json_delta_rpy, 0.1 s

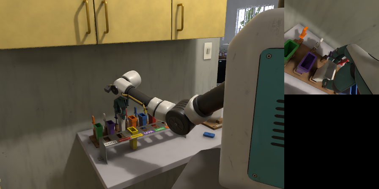R 631 -429 127, 1 0 -100, 86 -51 1, 47, tips 15 15 124, 23 77 125, 6 77 125, -10 40 62, -21 39 56. Base. Camera 31 338 517, 50 -82 -28, -86 -52 -3

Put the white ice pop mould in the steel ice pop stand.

{"arm": {"position": {"x": -10.8, "y": 8.1, "z": 17.9}, "grip": 0.33, "little": {"little_x": -0.9, "little_y": 0.4, "little_z": -0.9}}}
